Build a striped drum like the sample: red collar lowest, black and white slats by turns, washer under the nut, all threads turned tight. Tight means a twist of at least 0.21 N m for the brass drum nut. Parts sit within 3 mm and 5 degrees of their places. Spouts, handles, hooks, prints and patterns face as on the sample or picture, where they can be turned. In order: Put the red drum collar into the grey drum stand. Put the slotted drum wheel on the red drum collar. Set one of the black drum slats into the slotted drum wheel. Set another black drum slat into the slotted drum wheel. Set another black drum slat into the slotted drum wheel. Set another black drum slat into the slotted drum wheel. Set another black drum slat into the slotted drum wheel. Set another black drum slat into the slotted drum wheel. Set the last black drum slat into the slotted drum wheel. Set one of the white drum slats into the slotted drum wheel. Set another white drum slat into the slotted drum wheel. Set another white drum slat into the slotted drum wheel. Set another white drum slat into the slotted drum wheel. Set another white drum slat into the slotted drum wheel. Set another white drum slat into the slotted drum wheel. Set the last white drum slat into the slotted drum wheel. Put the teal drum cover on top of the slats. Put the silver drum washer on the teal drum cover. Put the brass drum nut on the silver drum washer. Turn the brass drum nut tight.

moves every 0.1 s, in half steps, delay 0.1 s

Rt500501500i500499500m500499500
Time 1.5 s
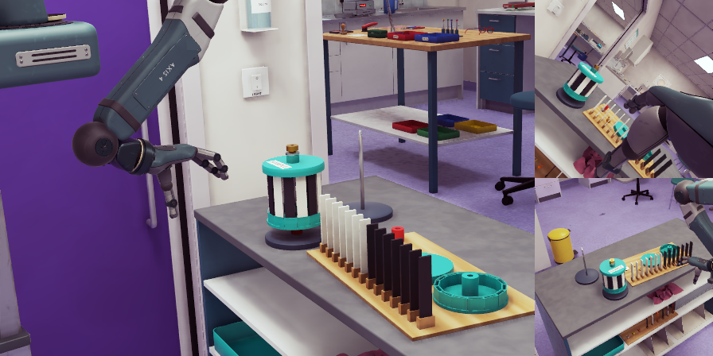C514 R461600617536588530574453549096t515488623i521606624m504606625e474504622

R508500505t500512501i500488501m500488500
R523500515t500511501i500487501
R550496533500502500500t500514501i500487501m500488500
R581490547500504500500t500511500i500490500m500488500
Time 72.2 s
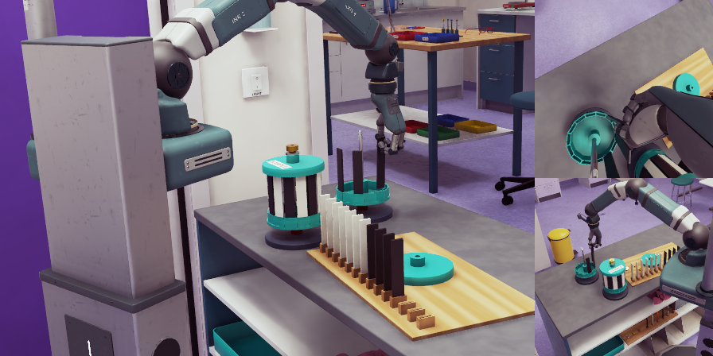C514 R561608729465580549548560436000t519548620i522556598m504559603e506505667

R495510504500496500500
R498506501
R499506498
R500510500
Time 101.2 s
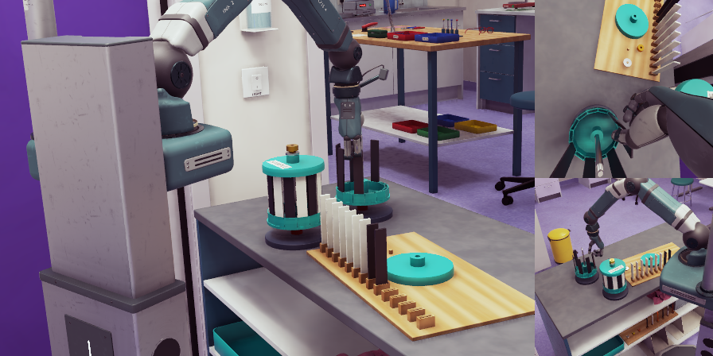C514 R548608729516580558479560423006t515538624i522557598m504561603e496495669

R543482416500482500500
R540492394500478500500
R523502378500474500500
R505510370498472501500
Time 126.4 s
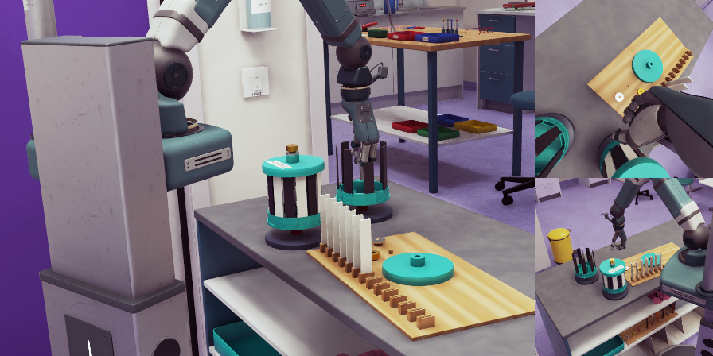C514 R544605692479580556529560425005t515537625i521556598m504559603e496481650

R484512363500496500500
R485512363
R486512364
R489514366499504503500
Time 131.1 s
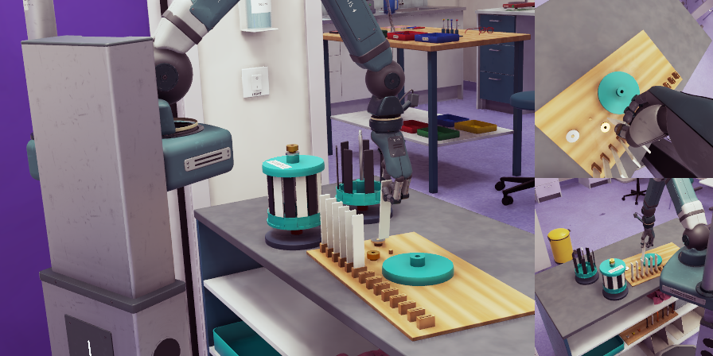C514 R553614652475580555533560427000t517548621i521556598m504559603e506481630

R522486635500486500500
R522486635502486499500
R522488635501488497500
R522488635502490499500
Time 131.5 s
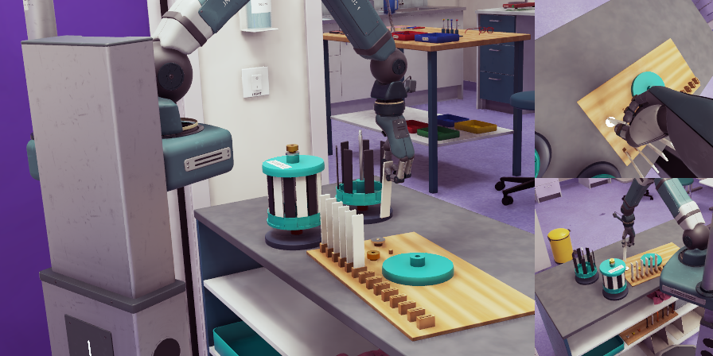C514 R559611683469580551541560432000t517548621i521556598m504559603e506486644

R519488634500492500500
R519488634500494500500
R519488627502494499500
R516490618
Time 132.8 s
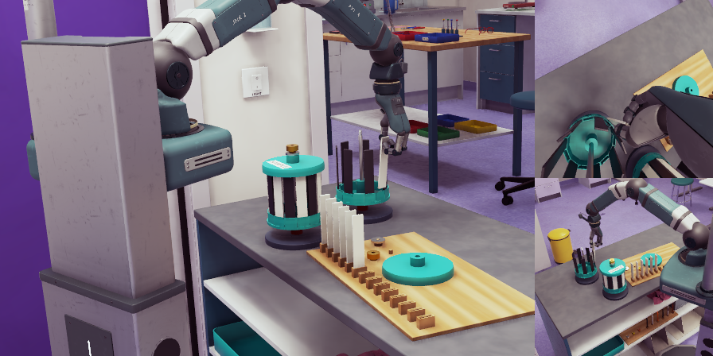C514 R563608728464580548548560436000t517548621i521556598m504559603e507506666

R493508509
R495508508500498500500
R496506506
R499504503
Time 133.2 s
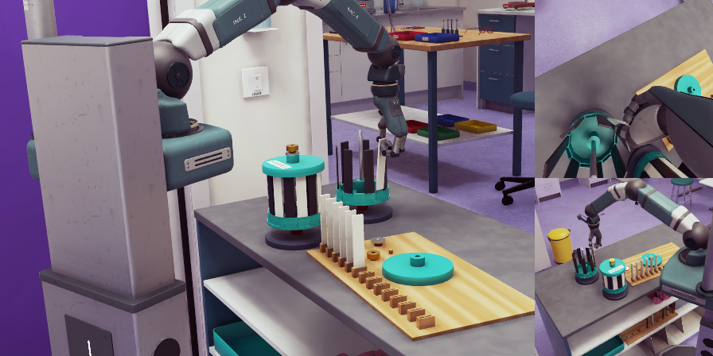C514 R562610729464580548548560436000t517548621i521556598m504559603e507507667

R500506500
R500512500
R497514503
R494514507
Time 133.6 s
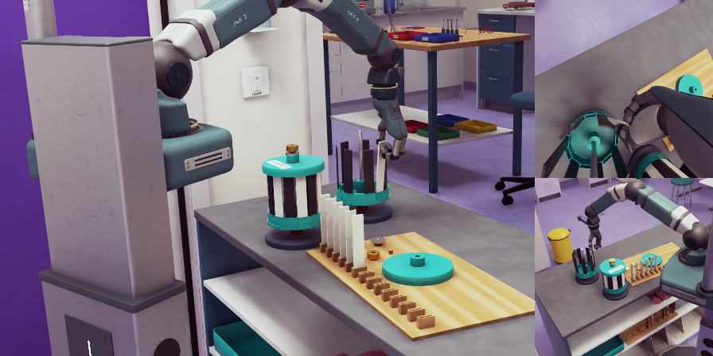C514 R561612729464580548548560437000t517548621i521556598m504559603e507508668

R491512510
R487514511
R490514508
R495516504
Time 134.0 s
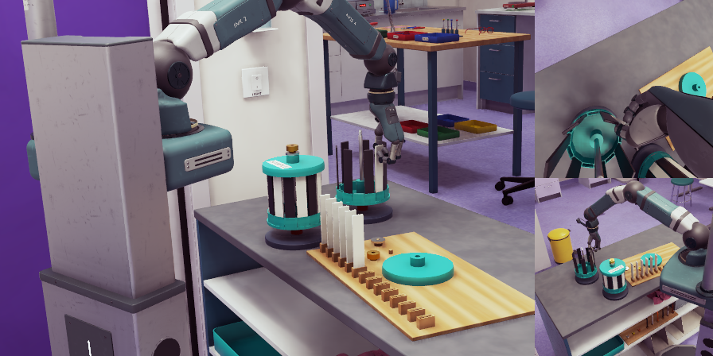C514 R559614731463580548549560437000t517548621i522556598m504559603e506510669

R495510498500510500500
R489502493500522500500
R479498489500540500500
R469500486500558500500t500505498
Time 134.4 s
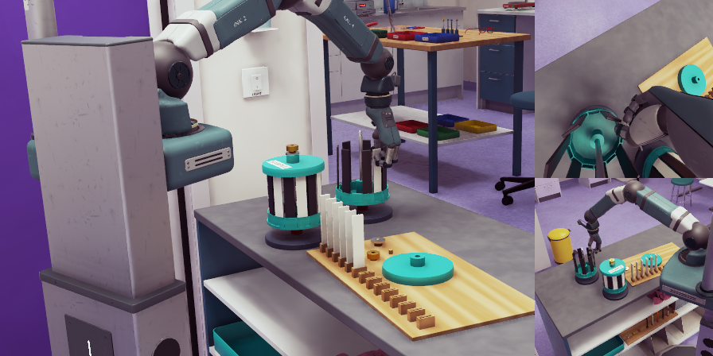C514 R558616731469580551542560432000t517548621i522556598m504559603e506509670

R464500488500568500500
R461500493500572500500
R463500497500572500500
R467500502500566500500
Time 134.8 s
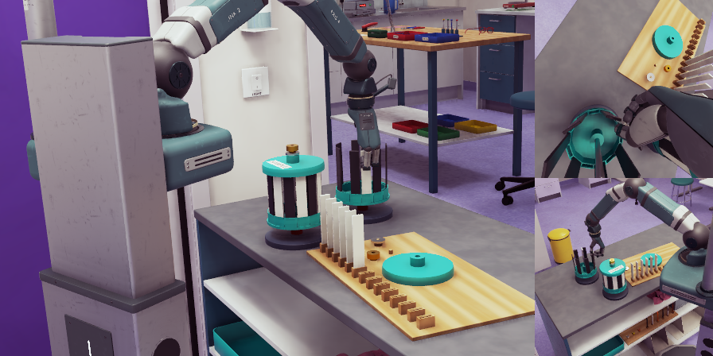C514 R552616729497580560505560420000t517548621i522556598m504559603e501502669

R475500503500548500500
R484500504500532500500
R492500503498516501500
hold
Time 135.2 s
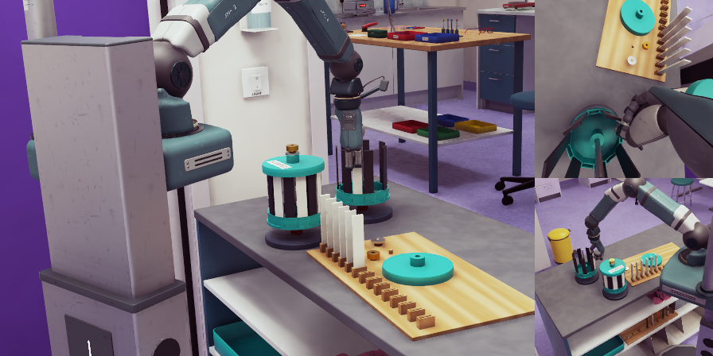C514 R548616729515580558480560423000t517548621i522556598m504559603e498500671

R500500500500500500500
hold
hold
hold
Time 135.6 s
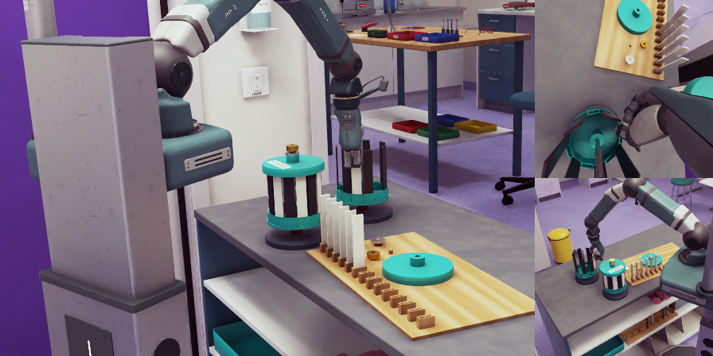C514 R547616729516580558479560423000t517548621i522556598m504559603e497500671

hold
hold
Rt499491503
hold
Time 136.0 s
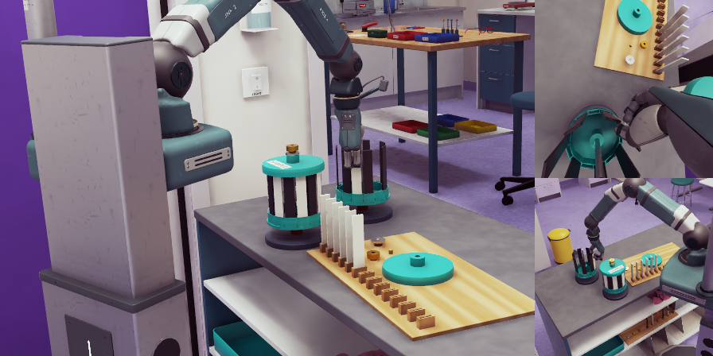C514 R547616729516580558479560423000t517548621i522556598m504559603e497500671

Rt499491503m500501500
Rt498491502i500501500m500501500
Rt499496501
Rt499499501
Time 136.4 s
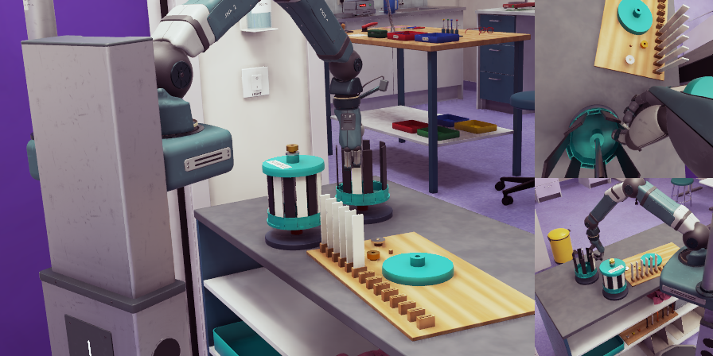C514 R547616730516580558479560423006t515536624i521556598m504559603e497500671

Rt500502500
hold
hold
Rt500501500
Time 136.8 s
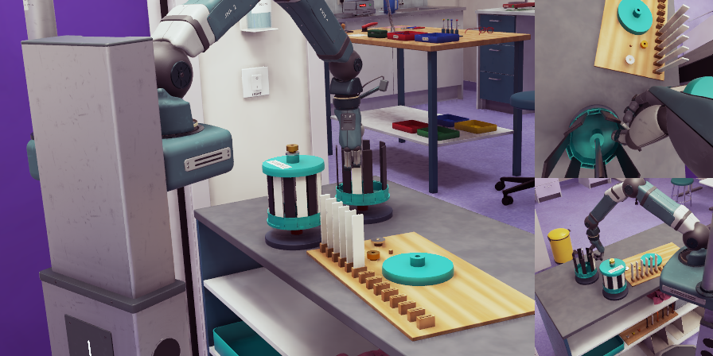C514 R547616730516580558479560423006t515537624i521556598m504560603e497500671

hold
R500492500
R500476500
R498460501500498500500
R496450500
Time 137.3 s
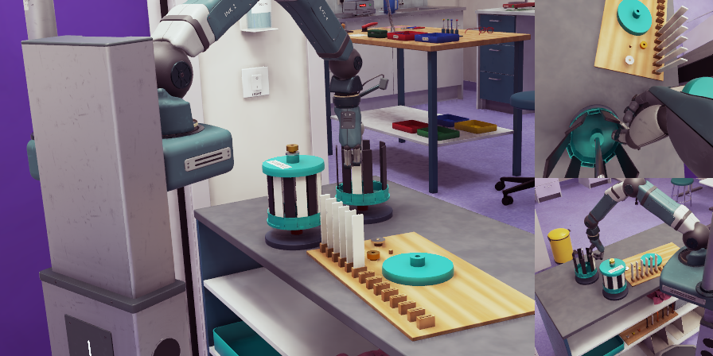C514 R547614730516580558479560423005t515538624i521556598m504560603e497498670

R492458495500494500500
R488476490500490500500
R486496467500484500500
R490506438500480500500
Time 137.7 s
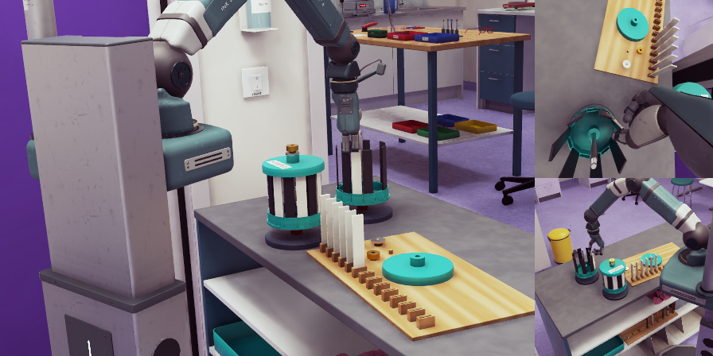C514 R546606729513580559483560422005t515538624i521556598m504560603e494493668

R493510407500474500500
R491512384500472500500
R491514373498472501500
R493514371498474501500
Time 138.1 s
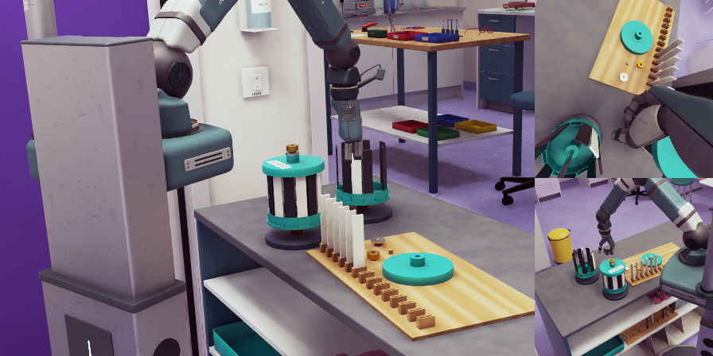C514 R543608711503580560496561421005t515538624i521556598m504560603e495485659

R495514372498476501500
R495514372500476500500
R495514372500478500500
R494514374500480500500
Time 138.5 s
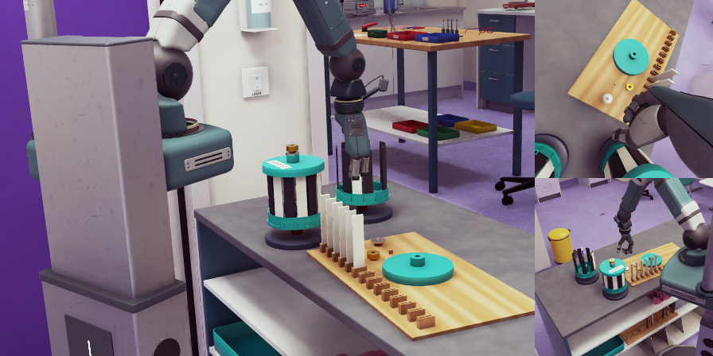C514 R542611684492580560511560421005t515538624i521556598m504560603e496479647

R494514374498484501500
R491514373499486503500
R490512376500486500500
R487508385500488500500
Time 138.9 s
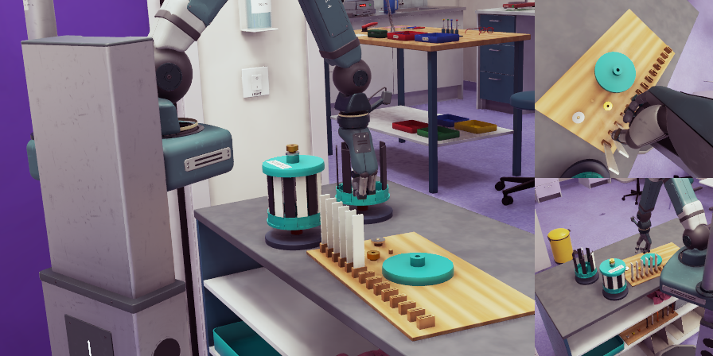C514 R540614658484580558521560423005t515538624i521556598m504560603e499476634

R488508411500492500500
R491512441500494500500
R495512470
hold
